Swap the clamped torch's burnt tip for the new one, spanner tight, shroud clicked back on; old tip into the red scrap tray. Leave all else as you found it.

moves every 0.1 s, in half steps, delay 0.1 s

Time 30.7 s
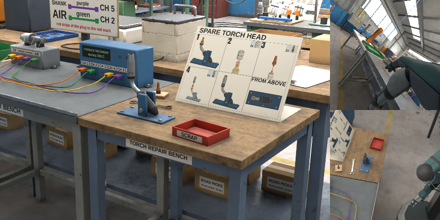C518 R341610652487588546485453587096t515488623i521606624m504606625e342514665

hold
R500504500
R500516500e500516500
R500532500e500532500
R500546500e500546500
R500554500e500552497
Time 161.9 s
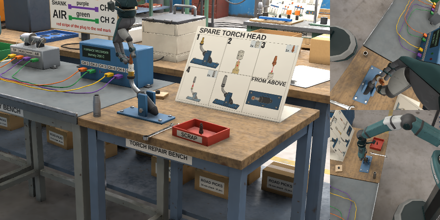C518 R471601695548580463437560549025t515527624i524567625m506567625e417488651

R495500486500382500500
R499500486500382500500t500505500i500496500m500495500
R502500486500380500500
R503500488500388500500i500496500m500495500
R501500494500428500500t500504500i500496500m500495500
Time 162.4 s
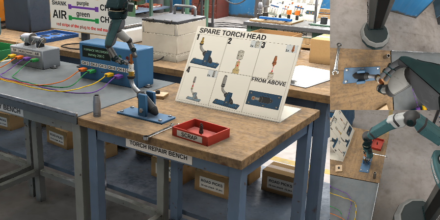C518 R471601694556580524427561469018t515531624i524564625m506563625e416481647

Rt500499500i500496500m500495500
R500500500498496501500i500496500m500495500
Ri500495500m500495500
Ri500501500m500495500
Rt500501500i500499500m501500500
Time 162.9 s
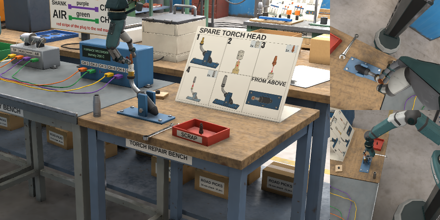C518 R471601694549580535435560453013t515529625i524559626m506556626e417481647

Rt501508498i499497499m500498498
R500500503502526499500t501514497i499493498m500495497
R498500507502570499500t501514496m499493497
R498500511500604500500t502514496i499493498m500493497
R500500513500618500500t503515496m500492496
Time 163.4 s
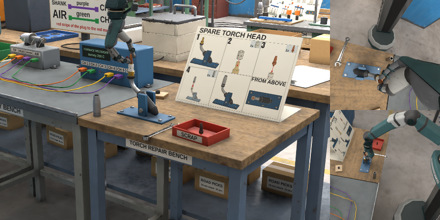C518 R471601695559580512422560484007t514533624i524558625m506551624e416483648

R501500512500620500500t503514496i498492497m500498499
R501502512500620500500t505514496i498491497m500497499
R504502509500620500500i498490497
R507502510502620499500i498491497
R509502506502620499500
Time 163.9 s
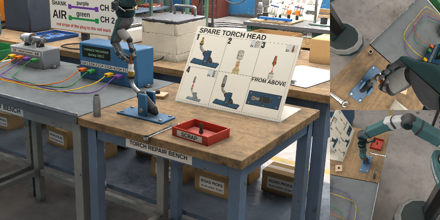C518 R472600695538580454448560561003t512534624i524557625m506549622e419491651

R510502503502618499500
R510502500500618500500t508514496
R510502497500618500500
R511502494502620499500
R508502491502620499500
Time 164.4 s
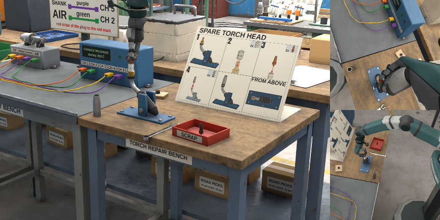C518 R473600695479580444528560575003t512535624i524557626m506549623e423497649

R507502490500620500500
R504504489500618500500
R500504487500618500500t509513496
R499504486498618501500
R496504485500620503500
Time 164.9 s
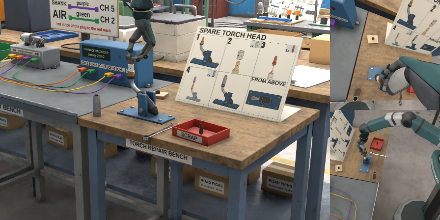C518 R473600694441580492579560512003t513535624i524558626m506548622e425491644

R493504488498620501500
R490504487500618503500
R487504490500618503500
R487504492498618504500t509513495
R485504494498618504500
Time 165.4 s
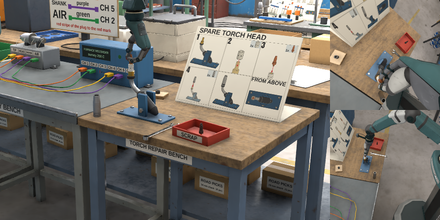C518 R472600693465580549549560437003t513535624i524558626m506548622e423483642

R483504498498618504500
R483504500500620503500
R484502502500620503500
R485502506500618503500
R489502506498594501500
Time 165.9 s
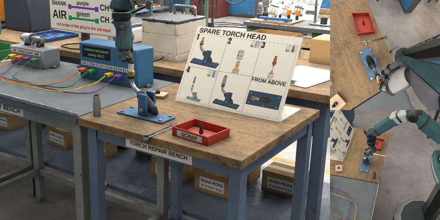C518 R471600694525579556468561427003t514534624i525558626m506547622e418479644

R494504502498548501500t509514495i497490496m500501500
Rt504507498i498495498
Rt499501500i500501500m500500501
R500502500t499499500i501503500m500502500
Rt500497499i501505500m500504500
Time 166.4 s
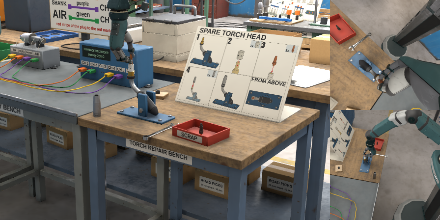C518 R471601694535580548453560435007t514532624i524559625m506548622e417480645

Rt501493500i500509500m501514501
Rt501492500m501516502
Rt501496501i499504500m500513503
Rt501500500m500512503
R502500499500474500500t500502500m500504501
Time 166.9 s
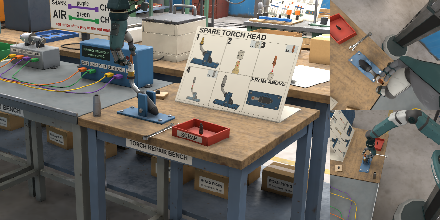C518 R471601694535580549453560435027t515525624i524567625m507566625e418480645

R508500497500430500500m500501501
R511500494500396500500
R514500495500384500500
R513500500500382500500
R512500503500380500500
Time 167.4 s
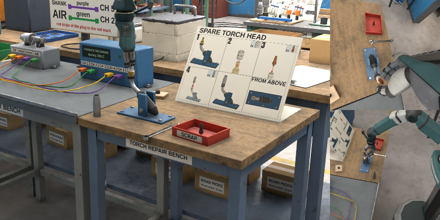C518 R472601693486580558517560422026t515527624i524567625m507567626e421481642

R512500506502380499500
R510500507502382499500
R508498511500382500500
R504500512500382500500
R502500513500382500500
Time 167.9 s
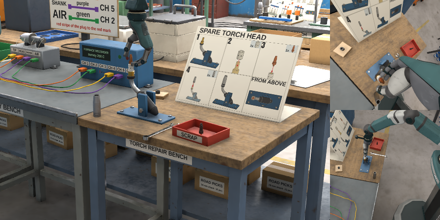C518 R472601694442580517576560477026t515527624i524567625m507567626e425488643

R501500512500382500500
R500500513500380500500
R497500512502382499500
R493500510502382499500
R489500508500382500500
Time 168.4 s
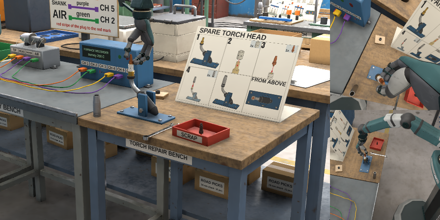C518 R472601695457580458557560556026t515527624i524567625m507567626e424496647

R488500507500382500500
R486500505500382500500
R487500502500382500500
R487500500500382500500
R488500497500380500500
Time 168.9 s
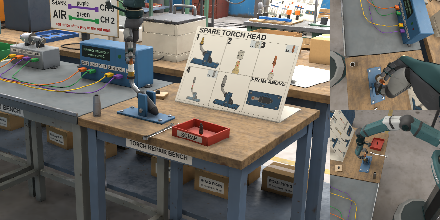C518 R471601695516580442479560577026t515527624i524567625m507567626e420494651

R490500493498380501500
R491498492498382501500
R492500489500382500500
R493500488500382500500
R498498487500382500500
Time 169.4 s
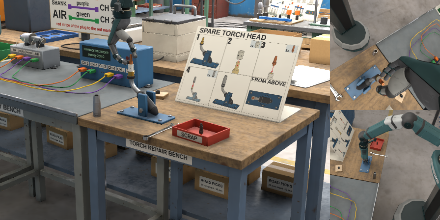C518 R471601695559580486422560518026t515527624i524567625m507567626e417486650

R500498487500382500500t500504500i500495500m500494500
R503500488498382501500
R503500490498406501500t500504500i500495500m500494499
R501500494500452500500t500504500i500495500m500494499
Rt500499500i500495500m500495500
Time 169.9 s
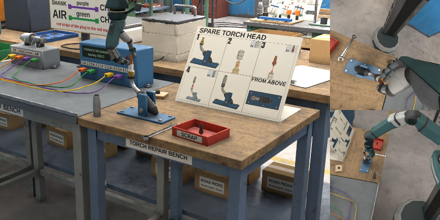C518 R471601694549580535435560454015t515530624i524561625m507559625e417481647

Ri500495500m500496500
Ri500499500m500495500
R500500503500526500500i500501500m500495500
R499500508500570500500m500495500
R500500513500604500500t501506499i499495499m500498499
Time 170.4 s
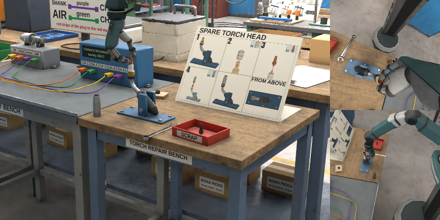C518 R470601694555580524427560469014t515528624i524559626m507554626e416481648

R502502513500618500500t501512497i499492498m499496497
R506502511500622500500t502517495i498490497m499493495
R507500510500620500500
R509502508500620500500i498492497
R511502504502620499500i498491497
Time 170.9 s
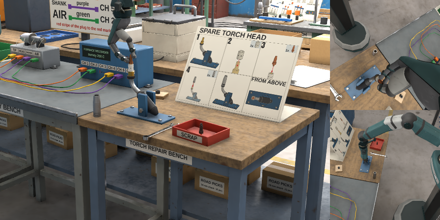C518 R471601696548580463436560548009t514532624i524557625m506554625e418490651

R511502502502620499500
R510502500500620500500
R510502497500620500500
R510502493500620500500
R508502491500620500500
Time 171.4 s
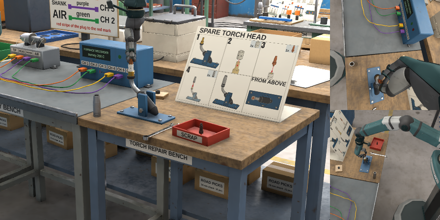C518 R473601696491580441512560579009t514532624i524557626m506554625e422496650

R506502488500620500500
R505502486500620500500
R501502484498620501500
R498502484498620501500
R496504485498620501500
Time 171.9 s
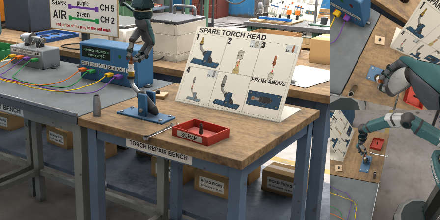C518 R473601694444580479575559528005t513534623i524558626m506549622e425493645

R496504485498620501500
R494504485500620503500
R490504487500620503500
R489504488500620503500t506512497m500499501
R486504491500620503500
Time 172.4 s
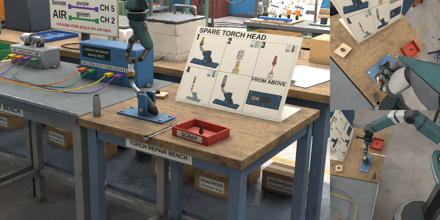C518 R473601694455580540561560449003t512535623i525557626m506548622e423484642

R484504492498618504500
R484504495498618504500t504512496m500498499
R483504498498618504500
R481504502500620503500
R484504505500620503500
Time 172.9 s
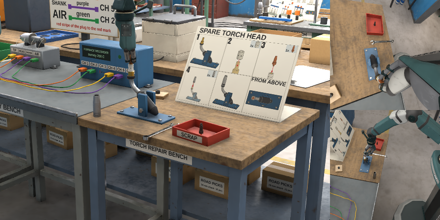C518 R472601693512579560485561422002t512535623i525557626m506547622e419479643

R486504505498594501500
R492504503498548501500
R496504501498514501500t503506499i499495499m500499500
Rt500501500i500501500m500501500
Rt500498500i500503500m500503500
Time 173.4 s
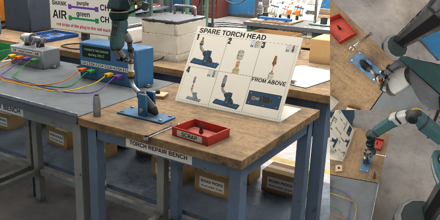C518 R471601694535580549453560435003t511534623i525556626m506547623e418480645

R497502500500500500500t500497500i500505500m500505500
Rt501491500i501512500m500514501
Rt503490500i500511499m500516502
Rt503494500i499506499
Rt503501501i498501500m500506502
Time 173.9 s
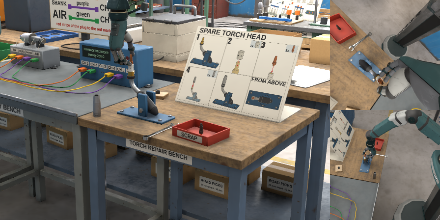C518 R471601694535580549453560435028t513524624i525568625m506564624e417480645

R503500500500474500500
R508500497500430500500m500501501
R512500493500396500500i500499500
R514500495500384500500
R513500500500382500500
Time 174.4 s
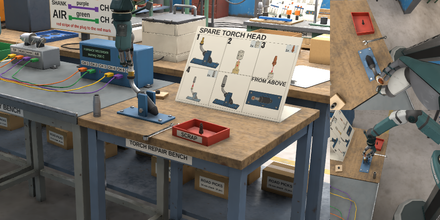C518 R472601693499580560501560420025t515527625i524567625m506566625e420480643

R512500503500382500500
R512500506500380500500
R510500507500380500500
R508500511502382499500
R507500512502382499500
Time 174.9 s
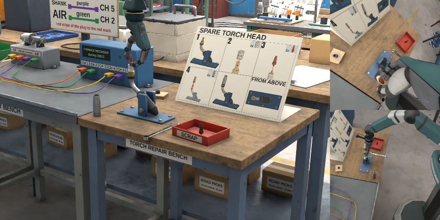C518 R472601694447580528570560462025t515527625i524567625m506566625e424487643

R502500513500382500500
R500500513500382500500
R497500512500382500500
R496500511500382500500m501501500
R493500510500382500500
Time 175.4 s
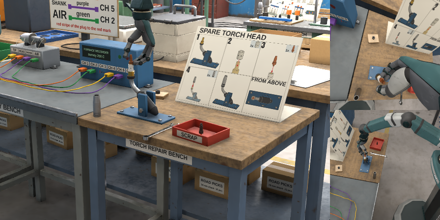C518 R472601695449580468567560543025t515527625i524567625m506566625e425495646

R490500510500382500500m500501500
R489500508500382500500
R488500504500380500500
R487500500500382500500
R487500500500382500500
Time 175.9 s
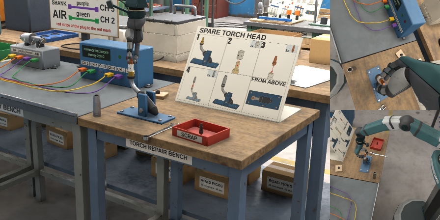C518 R472601695504580440495560580025t515527625i524567625m506567625e421495650

R488500497500382500500
R488500494500382500500
R490498490500382500500
R492500489500382500500
R494500489498382501500
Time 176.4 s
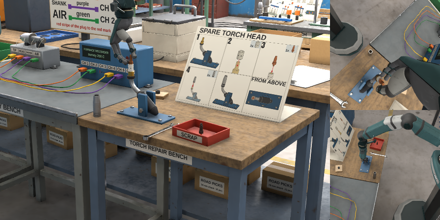C518 R471601695555580474428560535025t515527625i524567625m506567625e417487650

R498500487498380501500
R500500487500382500500t500506500i500495500m500495500
R502500486500382500500
R503498490500406500500t500505500i500495500m500495500
R502500496500452500500t500500499i500495500m500495500
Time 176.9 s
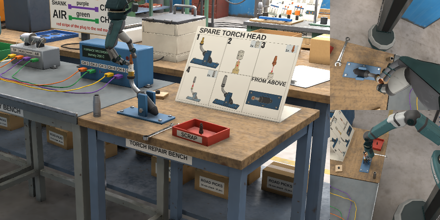C518 R471601694551580532432560458017t515530625i524562625m506562625e417481647

R500500500t500500499i500495500m500495500
Ri500499500m500495500
R500500500500500500500i500501500m500495500
Rm500495500
R500500500m500495500
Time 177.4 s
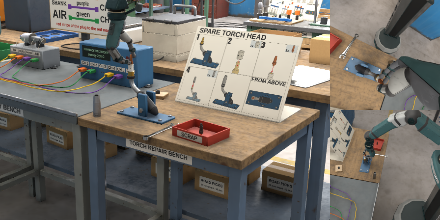C518 R471601694549580535435560454014t515530624i524561626m506555626e417481647

R500498503500524500500t500503499i500497499m500498498
R499500508500568500500t501509498i499494498m500496497
R498500511500602500500t501515496i499492498m500494496
R501500512500614500500t502515496i499493498m499493496
R503500510500614500500t502514496i498492498m500496499
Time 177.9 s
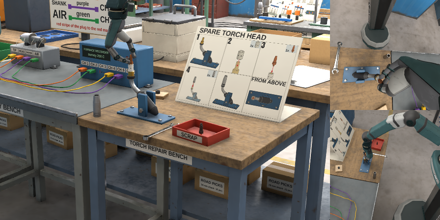C518 R471601695560580500420560499005t513534623i524558625m506550622e416484649

R503502510500614500500t504513496m500497499
R503502510500614500500i498492497
R507502510500614500500
R509502506502614499500t506513496
R510502503502616499500
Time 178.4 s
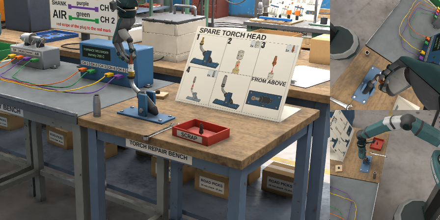C518 R472601695532580449457560567003t512535623i524557625m506548622e419493651

R511502502502614499500
R510502500502614499500t507512496
R509502496500614500500
R508502494500614500500
R507502492500614500500
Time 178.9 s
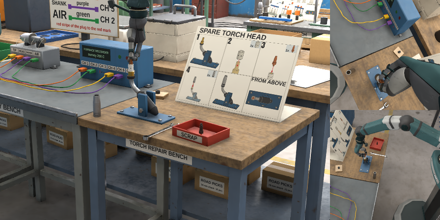C518 R473601695473580446535560572003t512535623i524557625m506548622e424497649

R504502489500616500500t508512496
R503502488500616500500
R500502487500614500500
R498504487500614500500t504512497i498492498
R496504488498614501500
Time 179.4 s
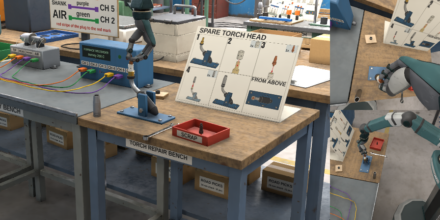C518 R473601694441580495580559508003t512536623i524558625m506548622e425491644

R493504488500614503500
R492504489500614503500
R490504490500614503500
R488504491498614504500
R488504494498590504500
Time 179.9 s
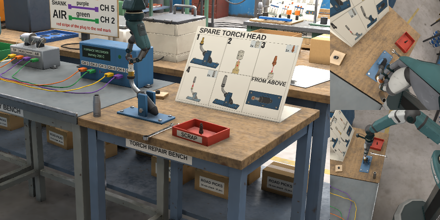C518 R472601694465580549549560437001t511536623i525557626m506548622e423483642

R492504496498546501500
R496504495498514501500t506513496i497491497m500496500
hold
hold
hold
R493504498497528502500
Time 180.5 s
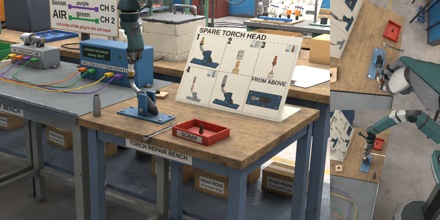C518 R472601693475580555535560428000t511536623i525556626m506547623e422482642

R490504497498554504500
R489502498498568501500
R489504498498566501500
R492504499498542501500
R496504498497518502500t505514496i496492497m499495498
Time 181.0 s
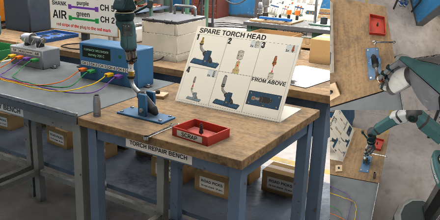C518 R472601694503579561499561421000t511537623i526555625m506547623e420480643

hold
hold
Ri497492497m500496498
Rt505509497i498497498m500502500
Rt504498500i499505500m501512502
R495504496t504491501i500511501m501515502
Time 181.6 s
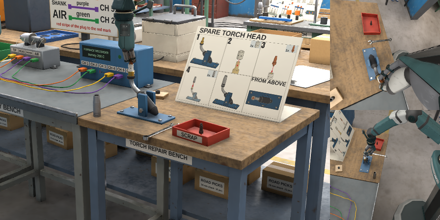C518 R472601694504579561496561421001t512536624i525556625m506549623e420480643

Rt503490501i499512501m500515502
Ri498512501m501520503
Ri498511500m501518503
Rt500499500i499502500m500506501
Ri500498500m500498500
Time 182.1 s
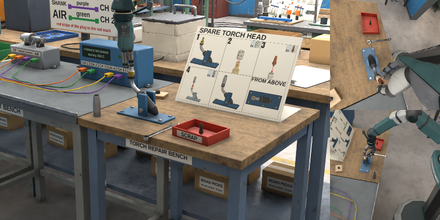C518 R471601693504580560495560420029t515527625i523570625m507571626e420480643

hold
R500498500m500497500
R500490500
R500478500
R500462500
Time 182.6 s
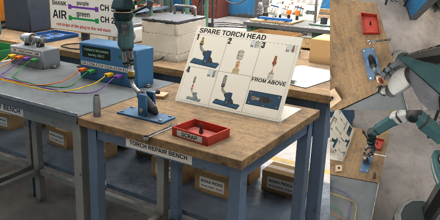C518 R471599693504580560495560420026t515526625i524567626m506567626e419479642

R500450500
R500454500
R500470500
R500486500
hold
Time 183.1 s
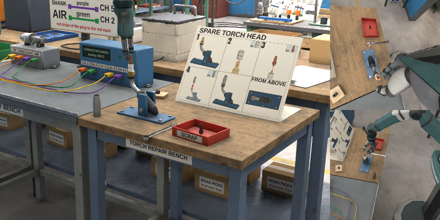C518 R471590693504580560495560420026t515526625i524567626m506567626e417473640

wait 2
Rt500499500i500502500
Rt500491501i499512502m499492494
Rt500478502i497525502m499479476
Rt501470500i496529500m499478460
Rt500471497i493526496m502487460
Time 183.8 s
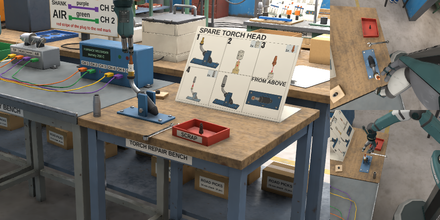C518 R471590693504580560495560420041t515512627i522586628m504550609e417473640

Rm501498478
Rm500499491
Rm500500495
hold
R502504496502492499500t500516501i499489501
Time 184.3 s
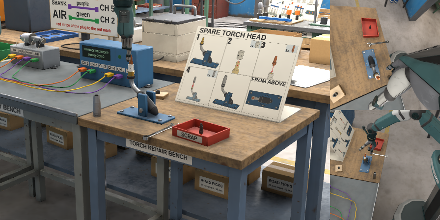C518 R471590693504580560495560420071t515488623i516606624m506543575e417473640

R502510489502478496500
R504518475505456494500t501514501i500487501
R507528460506432488500t500512500i500487500
R507538450505414484500t500513500i500487500
R506542445503404478500t500512500i500488500
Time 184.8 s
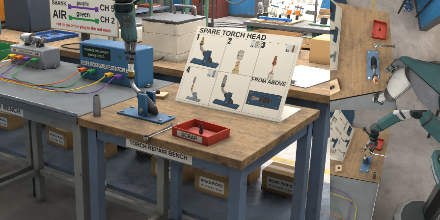C518 R472595687486578561529562427041t515509625i515586625m506543574e419473636

R506542445499400476500t500511500i500488500
R506542448495398474500t500509500i500488500
R503540450491398472500t500508500i500493500
R503540450490400470500t500503500i500495500
R499540453486402468500t500503500i500497500
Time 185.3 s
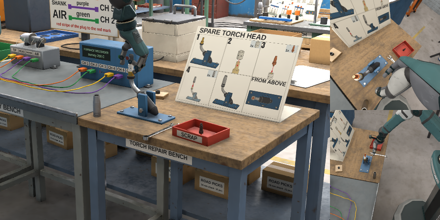C518 R472606673460586531586547481018t515524625i515570625m506543574e425475631

R498538454483402468500t500503499i500495499
R498538454479404466500t500501500i500499500
R495538454476404465500t500501500i500499500
R492540453472406463500
R491540452469406463500
